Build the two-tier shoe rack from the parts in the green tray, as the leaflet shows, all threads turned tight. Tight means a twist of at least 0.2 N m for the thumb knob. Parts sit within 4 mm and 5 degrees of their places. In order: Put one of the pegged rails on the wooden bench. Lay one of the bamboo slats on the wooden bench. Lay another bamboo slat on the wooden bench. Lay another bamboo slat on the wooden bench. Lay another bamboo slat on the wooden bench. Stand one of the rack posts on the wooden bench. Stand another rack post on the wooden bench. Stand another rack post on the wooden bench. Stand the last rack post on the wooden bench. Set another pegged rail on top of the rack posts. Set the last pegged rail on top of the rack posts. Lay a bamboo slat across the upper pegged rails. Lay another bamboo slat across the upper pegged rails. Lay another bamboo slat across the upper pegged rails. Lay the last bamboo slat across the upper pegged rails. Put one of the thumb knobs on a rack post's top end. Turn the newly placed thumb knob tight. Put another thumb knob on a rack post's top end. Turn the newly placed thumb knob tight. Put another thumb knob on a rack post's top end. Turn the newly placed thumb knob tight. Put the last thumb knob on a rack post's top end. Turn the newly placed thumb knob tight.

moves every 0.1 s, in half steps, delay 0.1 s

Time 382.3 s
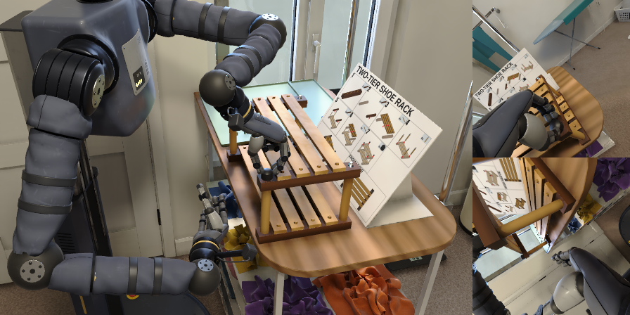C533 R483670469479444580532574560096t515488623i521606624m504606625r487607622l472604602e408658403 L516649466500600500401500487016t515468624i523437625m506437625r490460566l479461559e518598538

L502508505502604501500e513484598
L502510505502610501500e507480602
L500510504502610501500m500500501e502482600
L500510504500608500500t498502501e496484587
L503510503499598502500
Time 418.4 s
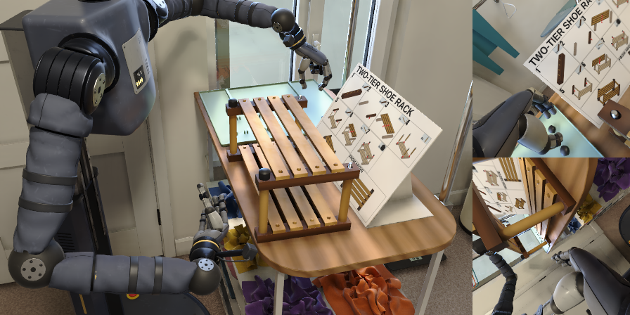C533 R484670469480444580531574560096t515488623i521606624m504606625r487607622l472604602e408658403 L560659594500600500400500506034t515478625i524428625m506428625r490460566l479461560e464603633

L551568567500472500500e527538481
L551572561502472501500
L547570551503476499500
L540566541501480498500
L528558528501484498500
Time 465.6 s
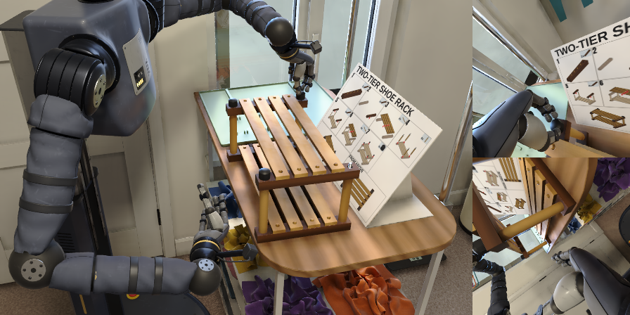C533 R484670469480444580531574560096t515488623i521606624m504606625r487607622l472604602e408658404 L546649567502600500440501420017t515469624i524438625m507437625r490459566l479461560e492594619

L497508503501570503500
L497508503501600503500t500499501
L497508503501608503500
L499508504499606502500
L499508504499600502500t498500500m499500501
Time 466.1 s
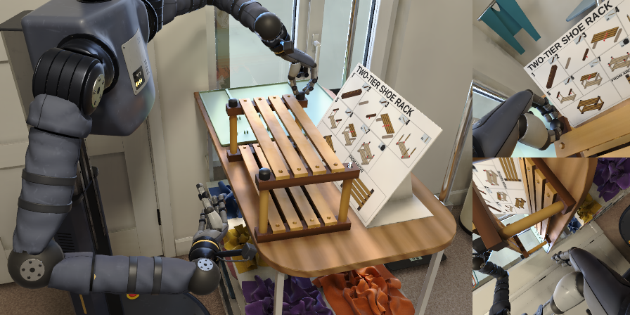C533 R483670469479444580532574560096t515488623i521606624m504606625r487607622l472604602e408658404 L546649567500600501402500479017t517469625i524437625m507437625r490459566l479461560e479593628

L499508504500592500500
L500508504500584500500t497500500
L500508504499578502500
L501508503497576501500m501499501
L503508503498576499500t497500500
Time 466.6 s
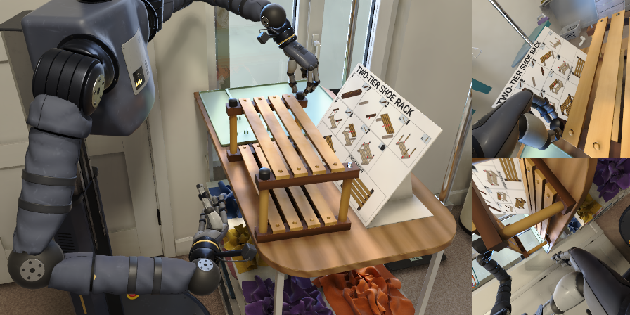C533 R483670469479444580532574560096t515488623i521606624m504606625r487607622l472604602e408658404 L545649567500600501416499555016t516469625i524437625m505438625r490459566l479461560e467591633

L503508503498574499500
L503502503498558499500t496500499e523498492
L503494503498530499500
L501490503500510500500
Lt501500500
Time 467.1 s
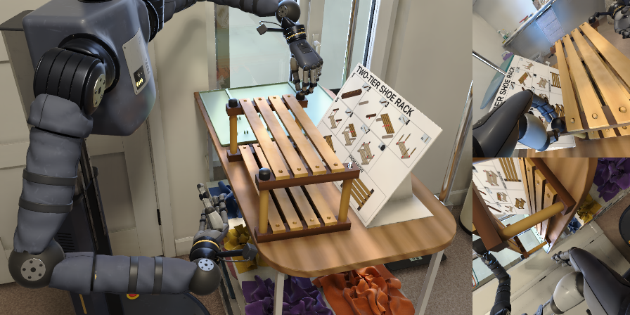C533 R484670469480444580531574560096t515488623i521606624m504606625r487607622l472604602e408658404 L546649568501600500450500587017t513469624i524437625m506437626r490459566l479461560e470591632

hold
Lm500501499
Lt501500500
L503502499500482500500t501507500i500493500m500493499
L500502500500452500500m500493500
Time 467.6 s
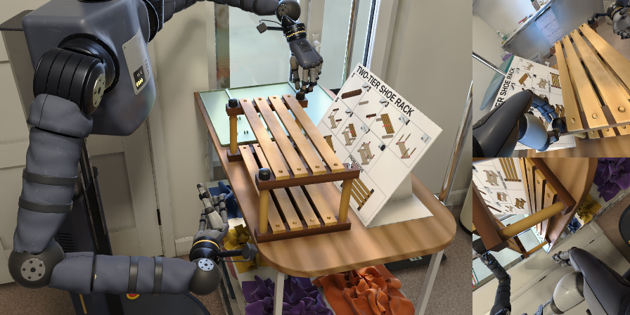C533 R484670469480444580531574560096t515488623i521606624m504606625r487607622l472604602e408658404 L546648568501600501449500586017t514469624i524437625m506437625r490459566l479461560e470591632

L498504499498444499500
L498508499498466499500
L500512500500488500500
L502514501
L500512500t500496500i500505500m500504500
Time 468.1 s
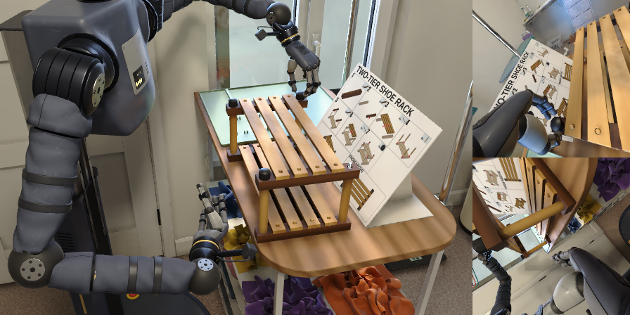C533 R484670469479444580531574560096t515488623i521606624m504606625r487607622l472604602e408658404 L546650568501600500426500567030t515476624i524431625m506431625r490459566l479461560e467591634

hold
Lt500496500i500505500m500505500
Lt500496500m500505500
Lt500501500i500500499m500505500
Lt501491498i499506498m500504498r500500499l500500499
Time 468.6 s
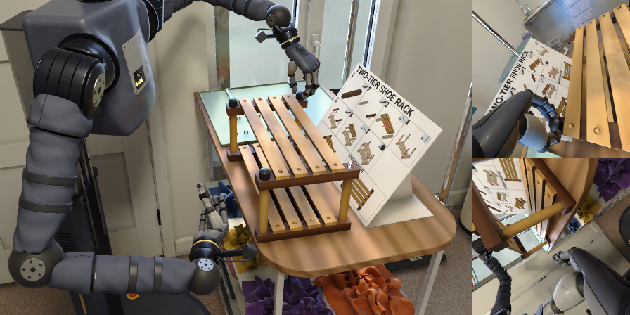C533 R484670469480444580531574560096t515488623i521606624m504606625r487607622l472604602e408658404 L546651568501600500426500567022t515472624i524435626m507436626r490459566l479461560e467591633

L500500500t502479494i498511497m499508496r500500497l501500497
Lt503475492i498512497m499509495
L500500500500506500500i498513497m499510496r500500497l501499497
L500502500500520500500i498514496m500511496r500500497l501500497
L500504500500532500500t502477492
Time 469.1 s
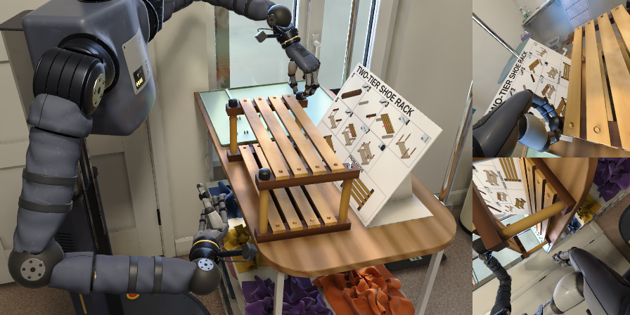C533 R484670469480444580531574560096t515488623i521606624m504606625r487607622l472604602e408658404 L546651568501600500428500570019t515470624i523436626m506437625r490459562l479461556e467591633

L500504500500538500500t502476491r500500497l500500498
L500504500500536500500t501472489i498516494m500512495l500500498
L500504500500534500500t501469487i498518494m499513494r499499497l500500498
L498504499500534500500t501467486i498519493m499514493l500499498
L498504499502532501500
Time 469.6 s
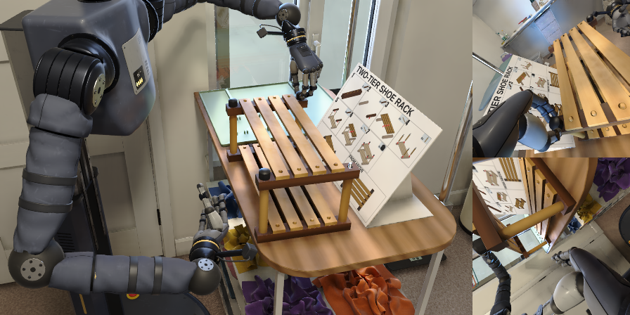C533 R484670469480444580531574560096t515488623i521606624m504606625r487607622l472604602e408658404 L546652568501600500454501589018t517470624i524436626m505438625r490459558l479461553e470592632

L500504500501530503500t500468486r500499498
L500504500499530502500l500499499
L497504501500528500500e518496492
L497504501502526501500
L498502499502524501500
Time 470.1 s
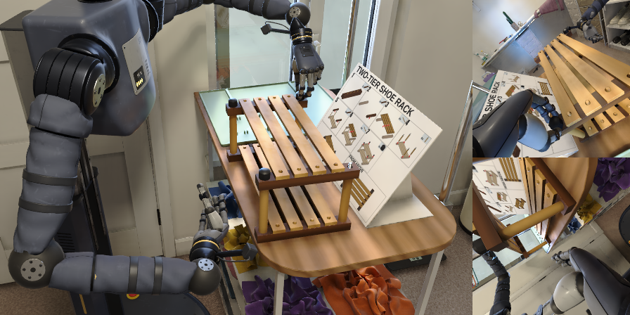C533 R484670469480444580531574560096t515488623i521606624m504606625r487607622l472604602e408658404 L546652568501600500478500598017t517470624i525436626m505439624r490458556l478459551e475592630

L498504499502524501500
L497502501500522500500
L497502501500520500500t497468486m501512495r500499500l500499500
L497502501500516500500
L498502499500510500500
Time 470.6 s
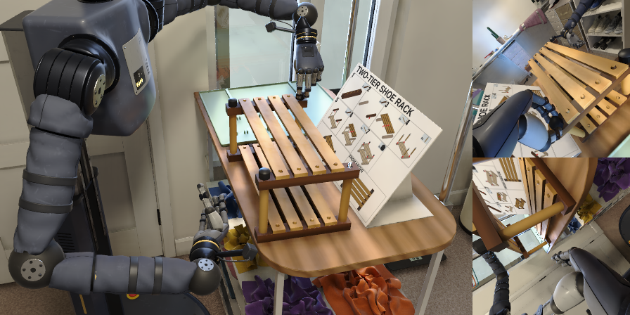C533 R484670469480444580531574560096t515488623i521606624m504606625r487607622l472604602e408658404 L546652568501600500497500600017t519470624i525436626m506439624r490458556l478458551e479593628

hold
Lt495468486
hold
L497502501502488501500t496480493i498512496m500508497
L497502501502452501500t499496499i500502499m500501499
L497500501500434500500t500501500i500499500m500499500
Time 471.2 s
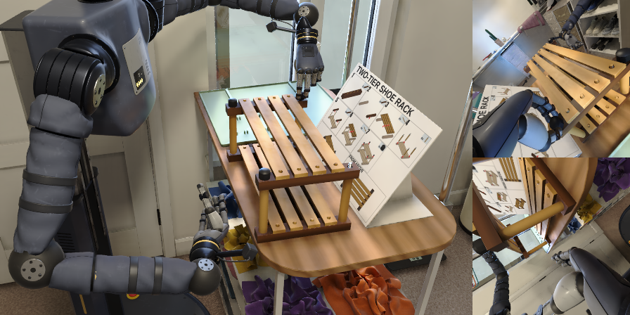C533 R484670469480444580531574560096t515488623i521606624m504606625r487607622l472604602e408658404 L546652568501600500496500600018t519470624i525436626m506439625r490457556l478458551e479593628

L497498501498458499500t501502500i500497500m500498500
L499500502500486500500t502503500i499496500m500498500
Lt501505500i500494500m500495500r500501501l500501501
Lt499504500i499497500m500494500r500501504l500500503
Lt498503500l500501504
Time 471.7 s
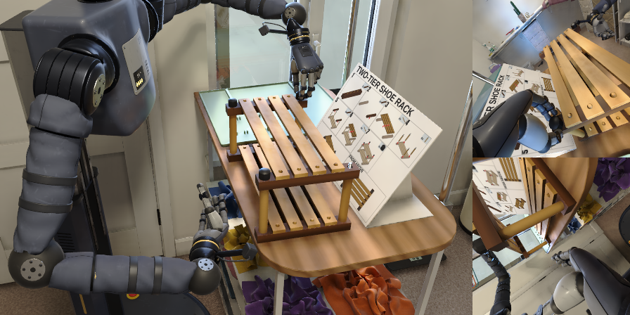C533 R484670469480444580531574560096t515488623i521606624m504606625r487607622l472604602e408658404 L546652568500600501466500594027t518474624i525431625m506434625r490458556l478458551e473592631

L498498499498490499500t497500500i499501500m500499500r500501507l501503504
L500498500500464500500r500501505l501502504
L500500500500444500500r500501505l501501504
L498498499500436500500l500500502
L499498497498446499500t500495500i500506500m500505500l500500502
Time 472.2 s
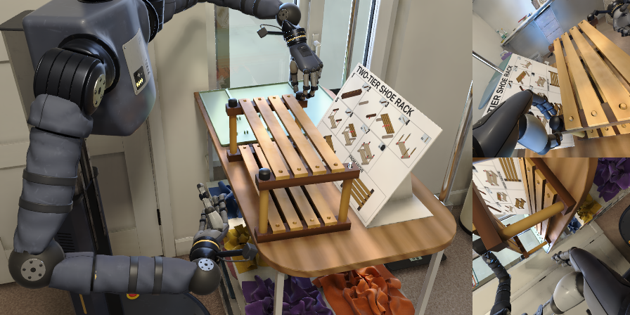C533 R484670469480444580531574560096t515488623i521606624m504606625r487607622l472604602e408658404 L546652568500600501445500584031t515476624i524430626m506430625r490460565l479461558e470591632

L501498498498470499500
L500500500500490500500i500506500m500505500
Lt500501500i500501500m500505500
L500500500m500505500
Lm500502500
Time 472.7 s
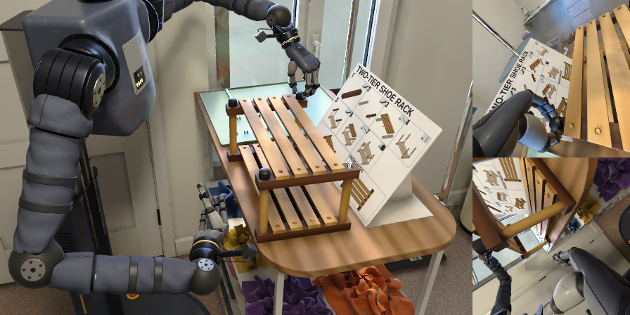C533 R484670469480444580531574560096t515488623i521606624m504606625r487607622l472604602e408658404 L546651568501600500426500567023t515473624i524435626m506436625r490460566l478461560e467591633

Lt501488497i499507498m500503498r500500499l500500499
Lt502477493i498513496m499509495r500500497l501500497
Lt503472490i498515495m499513494
Lt502477492m499511495r500500497l501499497
L500500500500504500500r500500497l501500497
L500502500500516500500m500510496r500500497l500500498
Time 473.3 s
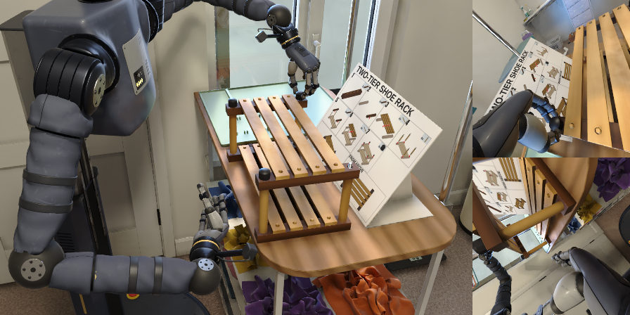C533 R484670469480444580531574560096t515488623i521606624m504606625r487607622l472604602e408658404 L546651568500600500426500567018t515471624i525437625m506439624r490460562l479460556e467591633

L500504500500528500500r500500497l500500498
L500504500500530500500t502476492i497515495r500500497l500500498
L498504499500530500500t501472490i497517494m500511495l500499498
L498504499502528501500t500469487i497518493m500512494r499499498l500499498e515496495
L498504499502528501500t500468486i497519493m499513494
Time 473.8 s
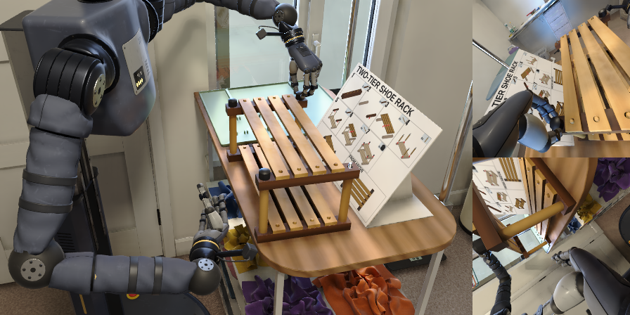C533 R484670469480444580531574560096t515488623i521606624m504606625r487607622l472604602e408658404 L546651568501600500444501583018t518471624i524436625m506440624r491460558l479460553e469592633

L498504499500526500500t498468486l500499499
L498504499499526502500r500499499
L497504501501524503500
L498504499502524501500t495469487i497521492m501511495r500499499l500499499
L498504499500522500500
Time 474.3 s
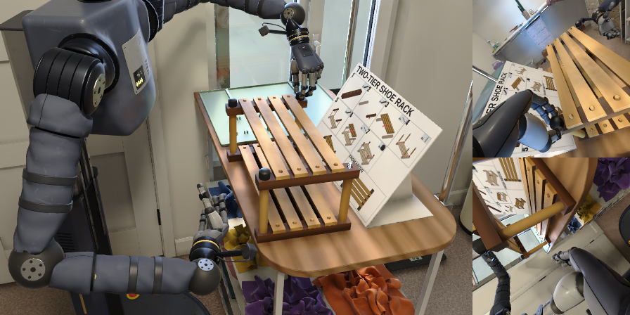C533 R484670469480444580531574560096t515488623i521606624m504606625r487607622l472604602e408658404 L546652568501600500463500593016t521470623i524435626m504441624r490459557l478459551e473592631

L497504501500520500500t493469487m501510495r500498499
L496504500500520500500
L496504500502520501500t491469486
L496504500501518503500
L496504499501514503500t490469486m501509495
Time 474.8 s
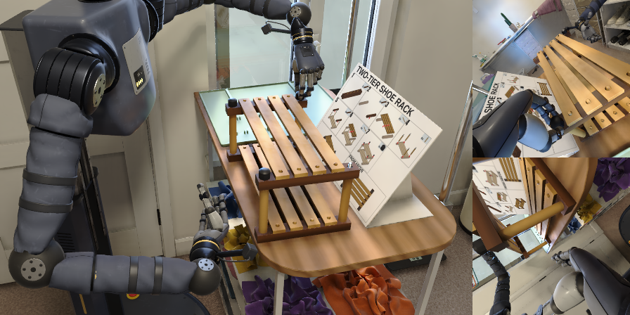C533 R484670469480444580531574560096t515488623i521606624m504606625r487607622l472604602e408658404 L547652568501600500480500598016t522470624i524435626m505442624r490457556l478458551e475592630

hold
L496504500500506500500t489469487m500509496
hold
hold
L496502500502464501500t496482494i498513496m500505498
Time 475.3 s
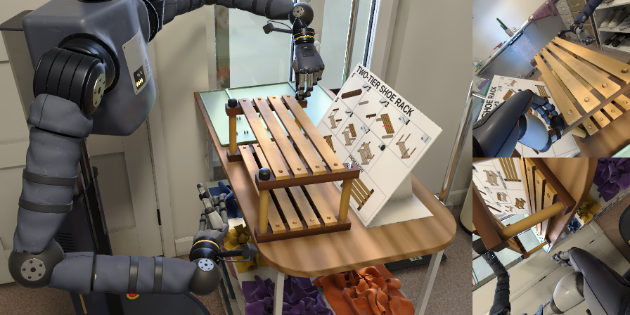C533 R484670469480444580531574560096t515488623i521606624m504606625r487607622l472604602e408658404 L547651568501600500484501599016t521470624i524435626m505442624r490457556l478458551e477593629

L496502500502428501500t499497499i500503499m501501499
L496500500500436500500t502501500i500499500m500499500
L497500501498470499500t502501499i500497500m500499499
Lt503502499i500496500m500499499
Lt501504500i500495500m500495500r500501501l500500501
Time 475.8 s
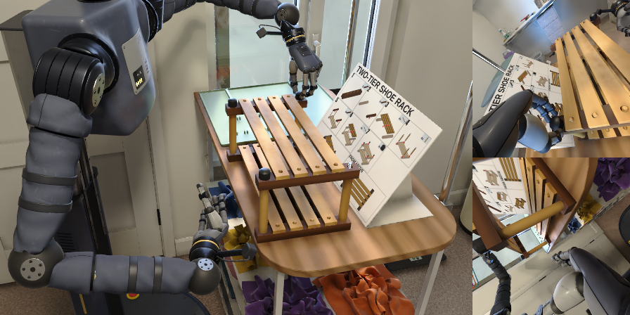C533 R484670469479444580531574560096t515488623i521606624m504606625r487607622l472604602e408658404 L546651568501600500448501585022t520473624i525433626m505438625r490457556l478458551e470592632

Lt498505501i499496500m501492501r500502504l500502504
Lt496503501i499498500l501503504
Li499500500r500502506l500501503
Lt497499500r500500504l501502503
Lt498499500r500500504l501502503
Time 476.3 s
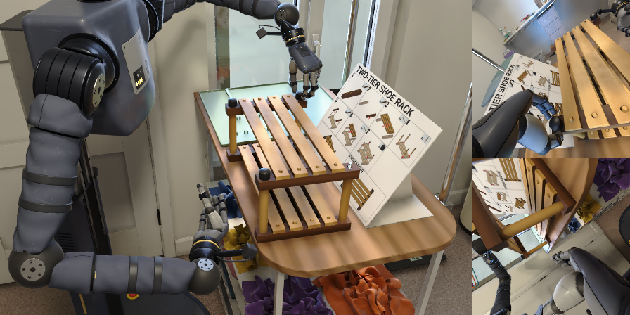C533 R484670469480444580531574560096t515488623i521606624m504606625r487607622l472604602e408658404 L546651568501600500448501585033t517477624i524429626m506430625r490460562l478460555e470591632

Lr500500502l501501503
Lr500500502
L500484500r500500502
L500460500l500500501
L504446517
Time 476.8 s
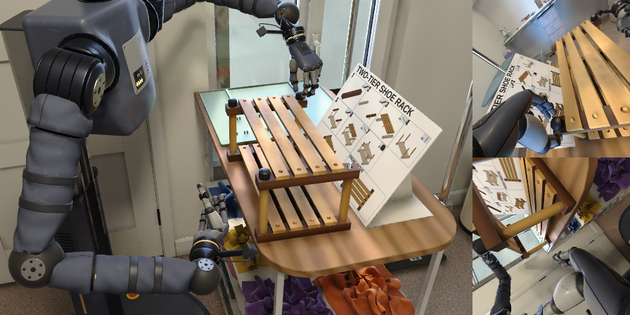C533 R484670469480444580531574560096t515488623i521606624m504606625r487607622l472604602e408658404 L546649568501600500448501585032t515477624i524429626m506430625r490459565l479462558e470591632

L514446542t500501500m500499500l500499501
L519476568499502502500t500502500i500499500
L522516582499504502500m500499500
L521552583m500499500e499504502
L517572578e500504500
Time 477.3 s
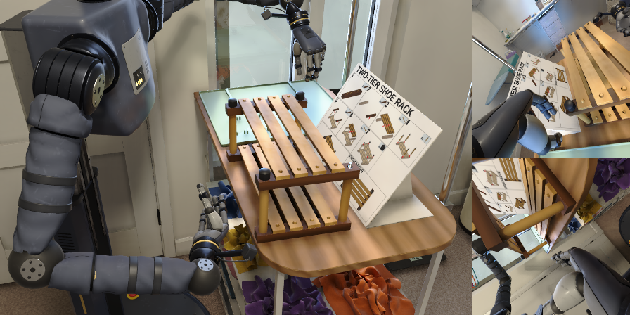C533 R484670469480444580531574560096t515488623i521606624m504606625r487607622l472604602e408658404 L550644583500600500449500586034t515478624i524428626m506429625r490459566l479461559e467590633

L513580570501502498500
L512584563
L513584561
L513586559
L512582552
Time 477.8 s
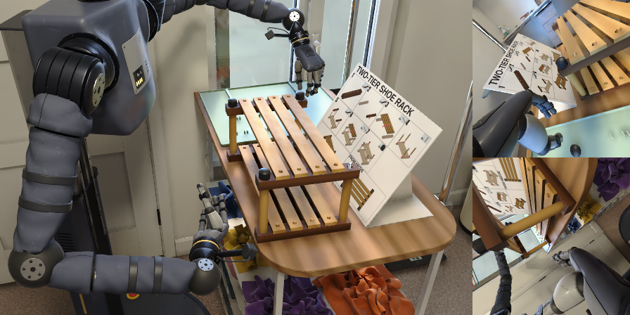C533 R484670469480444580531574560096t515488623i521606624m504606625r487607622l472604602e408658404 L554666601501600500450501587035t515478624i524428626m506428625r490459566l479461559e469594632

L510576540
L506564528
L503554519
L501536509
hold
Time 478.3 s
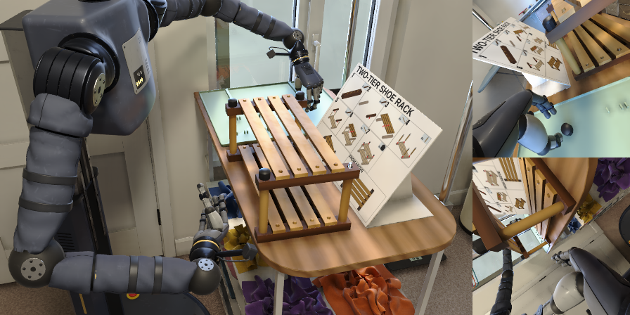C533 R484670469480444580531574560096t515488623i521606624m504606625r487607622l472604602e408658404 L556684610501600500450500587035t515478624i524428626m506428625r490459566l479461559e476601629

L500502500
hold
hold
L499510497501502503500e510498495
L497528497
L499536497
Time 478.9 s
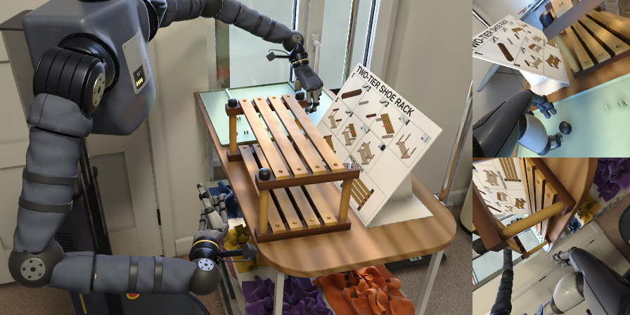C533 R484670469479444580531574560096t515488623i521606624m504606625r487607622l472604602e408658404 L556686610500600500450500587035t515478624i524428626m506428625r490459566l479461559e477602628

L497538501
L500532500
L500526500
L500516500
hold
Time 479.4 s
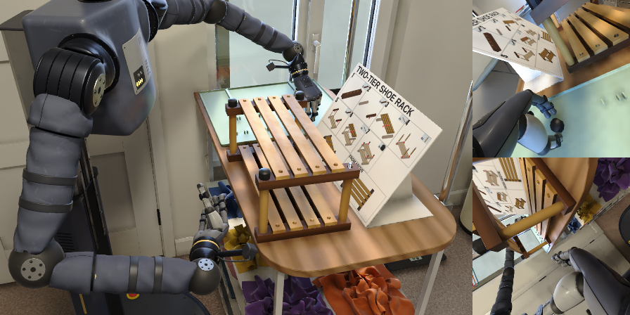C533 R484670469480444580531574560096t515488623i521606624m504606625r487607622l472604602e408658404 L555695610500600500451499587035t515478624i524428626m506428625r490459566l479461559e479607625

hold
Lt500495500i500506500m500505500
hold
Lt500495500i500506500m500505500
Lt500496500i500506500m500505500
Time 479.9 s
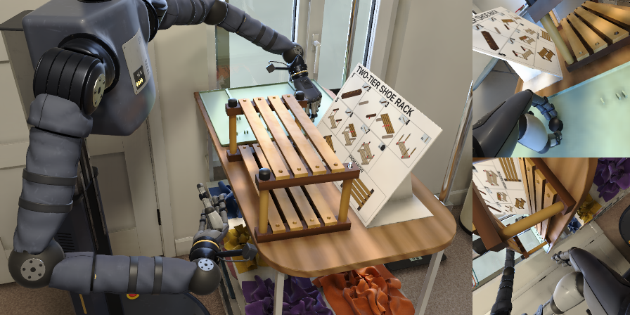C533 R484670469480444580531574560096t515488623i521606624m504606625r487607622l472604602e408658404 L555696609500600500451499587026t515474624i524434626m506432625r490459566l479461559e480607625

Lt500496500i500506500m500505500
Lt500501500i500501499m500505500
Lt500498499i500503499m500501499
Lt501490497i499506498m500503498r500500499l500500499
Lt501483496i499508498m500505498r500500497l500500497
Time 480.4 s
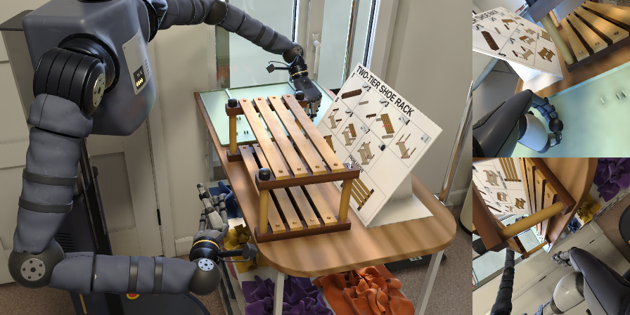C533 R484670469480444580531574560096t515488623i521606624m504606625r487607622l472604602e408658404 L555696609500600500451499587022t515474624i524437625m506437625r490459566l479461559e480607625

Lt501486497i499507498m500505498l501500497
L500498500r500500497
L500492500r500500497l501499498
L500484500i498508498l500500498
L500472500r500500497l500500498
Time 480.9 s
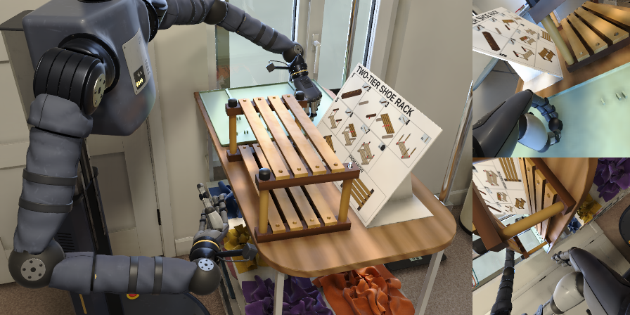C533 R484670469480444580531574560096t515488623i521606624m504606625r487607622l472604602e408658404 L555695610500600500451499587020t515472624i524438626m506436625r490459561l479460555e479607625

L500462500l500500498
L498456499r500500497l500499498
L498458499t502486497m500506498l500499498
L500474500t502486496r499499498l500499498
hold
